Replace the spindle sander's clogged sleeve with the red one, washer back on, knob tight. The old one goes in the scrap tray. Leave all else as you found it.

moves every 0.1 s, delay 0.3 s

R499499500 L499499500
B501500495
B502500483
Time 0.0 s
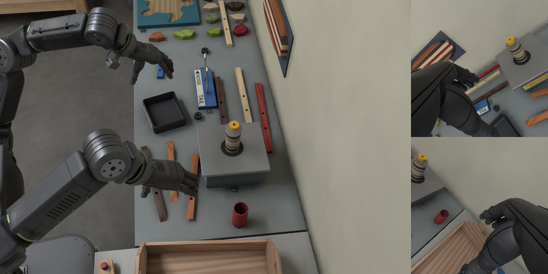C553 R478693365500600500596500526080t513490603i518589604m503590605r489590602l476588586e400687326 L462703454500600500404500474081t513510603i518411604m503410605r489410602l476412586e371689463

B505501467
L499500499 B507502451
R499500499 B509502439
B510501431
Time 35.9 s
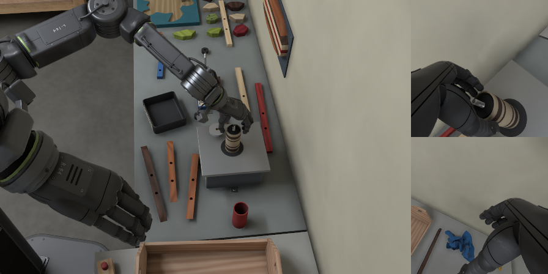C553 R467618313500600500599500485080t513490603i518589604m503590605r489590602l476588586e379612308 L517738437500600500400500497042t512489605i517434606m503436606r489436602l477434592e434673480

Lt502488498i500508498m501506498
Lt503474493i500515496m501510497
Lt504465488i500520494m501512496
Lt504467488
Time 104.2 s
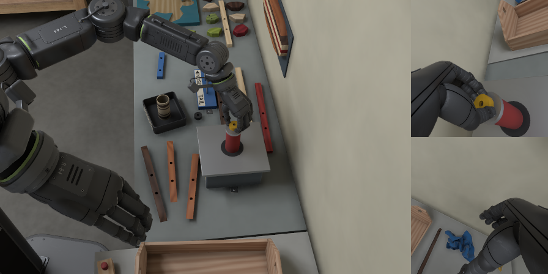C553 R467618313500600500599500485080t513490603i518589604m503590605r489590602l476588586e379612308 L517731437500600500429500571017t518475604i518445605m504445605r490450602l476449592e433678482

L499499500500501500500
Lt496470486i498519493m500512495
Lt495486495i499509497m500506498
L499498500t500501500i501500500m501500500
Li501499500m501499500r500499500l500499500
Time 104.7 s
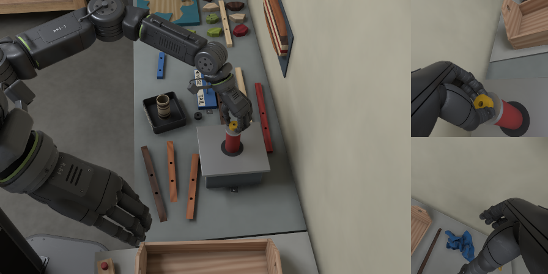C553 R467618313500600500599500485080t513490603i518589604m503590605r489590602l476588586e379612308 L517731437500600500426500567017t517475604i518445605m504445605r490450602l476449592e432677483

L499497500t499501500i501498500m501498500r500498500l500498500
Lt499501500i500498500m500498500r500497500l500497500
L498496500t499503500i500497500m500496500r500495500l500495500
L498490500500499500500t497511500i499491500m499491500r500490500l500487500
L498481499500498500500t496515500i499486500m499487500r500486500l499483500
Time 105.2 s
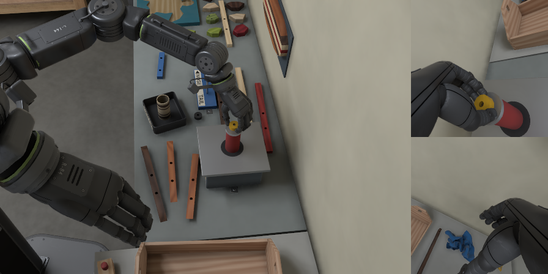C553 R467618313500600500599500485080t513490603i518589604m503590605r489590602l476588586e379612308 L517730437500600500426500568022t518478604i519443605m505443606r490449602l476447592e432677483

L496470499500493500500t497517500i499482500m499484499r500482501l499483500
L491459498500487500500t498512500i500488500r500486500l501489499
L483455498500482500500i500495500m500494500r500489500l502495499e487472511
L475456497501480500500l502497499e482471514
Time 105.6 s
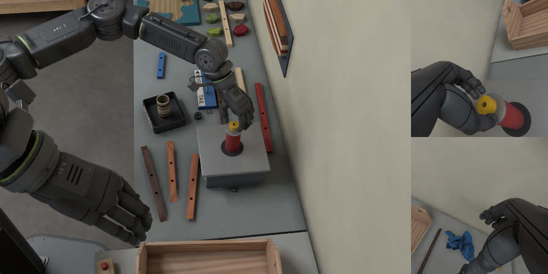C553 R467618313500600500599500485080t513490603i518589604m503590605r489590602l476588586e379612308 L517727437500600500425500567045t514489604i518432605m504432606r490437602l476432592e432675483

L472466497501483500500e483476513
L474477497500486500500
L481488498500491500500
hold
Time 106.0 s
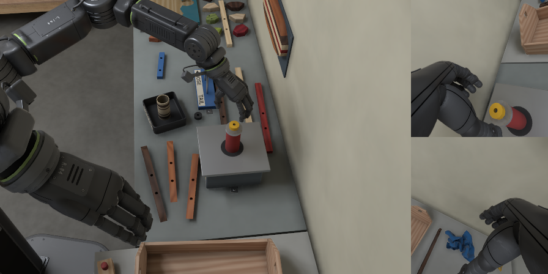C553 R467618313500600500599500485080t513490603i518589604m503590605r489590602l476588586e379612308 L511713437500600500414500550062t513498604i518423605m503423606r489423603l477425592e426666488

hold
hold
hold
hold
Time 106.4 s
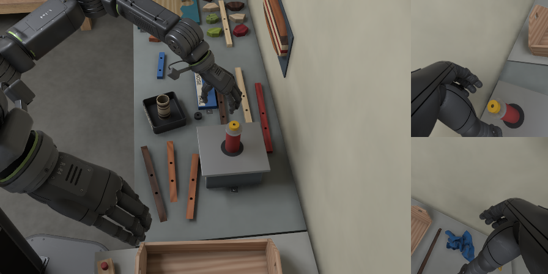C553 R467618313500600500599500485080t513490603i518589604m503590605r489590602l476588586e379612308 L505708436501600500409500541062t513498604i518423606m504423606r489423603l477422591e423664490

hold
hold
hold
hold
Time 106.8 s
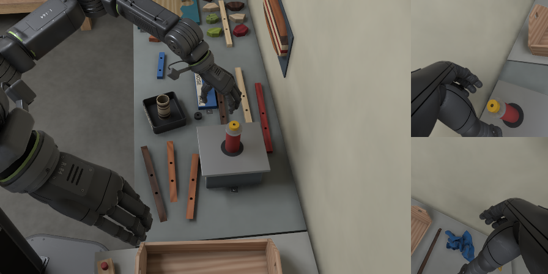C553 R467618313500600500599500485080t513490603i518589604m503590605r489590602l476588586e379612308 L505708436500600500409500541062t513498604i518423606m504423606r489423603l477422591e423664490

hold
hold
hold
hold
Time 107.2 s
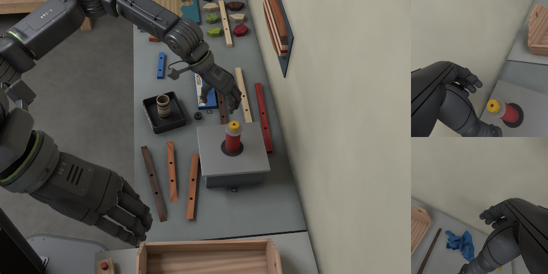C553 R467618313500600500599500485080t513490603i518589604m503590605r489590602l476588586e379612308 L506708436500600500409500541062t513498604i518423606m504423606r489423603l477422591e423664490

hold
hold
hold
hold
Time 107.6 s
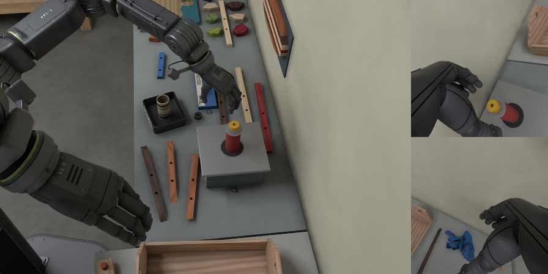C553 R467618313500600500599500485080t513490603i518589604m503590605r489590602l476588586e379612308 L505708436500600500409500541062t513498604i518423606m504423606r489423603l477422591e423664490

done
